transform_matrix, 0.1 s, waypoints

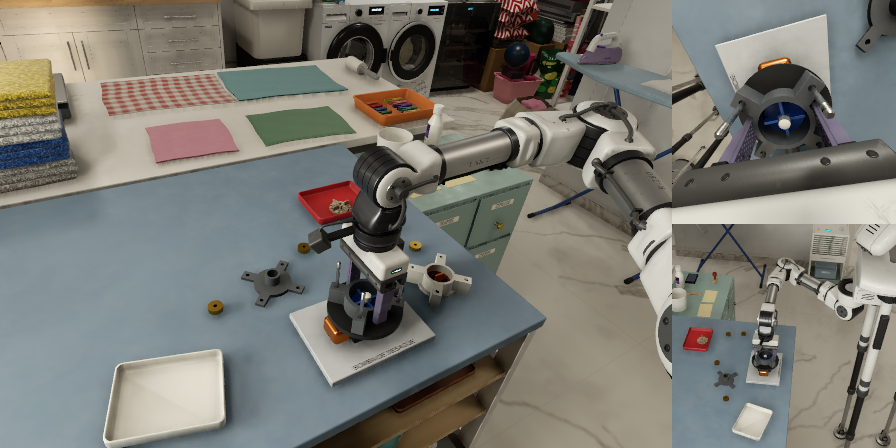R 584 183 76, -1 0 -100, 100 5 -1, 69. Base. Camera 189 476 582, 70 -40 -60, -45 -89 7
matrix: -0.053 0.999 -0.009 0.584 0.999 0.053 -0.001 0.183 -0.001 -0.009 -1.000 0.076; gripper: 0.069
base: 0.000 0.000 0.000

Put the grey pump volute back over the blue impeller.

matrix: -0.054 0.999 -0.003 0.585 0.999 0.054 0.001 0.183 0.001 -0.003 -1.000 0.075; gripper: 0.059
